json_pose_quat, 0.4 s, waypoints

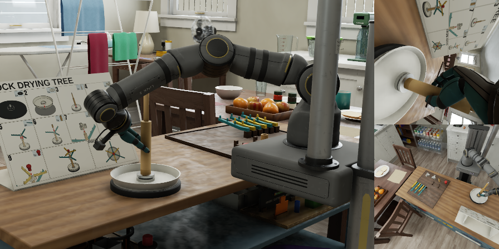R 399 278 109, -34 -66 -67, 89 -45 0, 22, tips 13 21 104, 18 55 106, 3 56 105. Base. Camera -725 1235 495, 69 -69 -21, -70 -71 2
{"arm": {"position": [0.399, 0.278, 0.109], "rotation": [0.211, 0.779, 0.478, -0.347], "gripper": 0.022, "thumb": [0.013, 0.021, 0.104], "index": [0.018, 0.055, 0.106], "middle": [0.003, 0.056, 0.105]}, "base": [0.000, 0.000, 0.000]}

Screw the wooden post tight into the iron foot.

{"arm": {"position": [0.399, 0.277, 0.109], "rotation": [0.204, 0.789, 0.459, -0.354], "gripper": 0.008, "thumb": [0.013, 0.024, 0.104], "index": [0.018, 0.053, 0.106], "middle": [0.003, 0.055, 0.105]}}
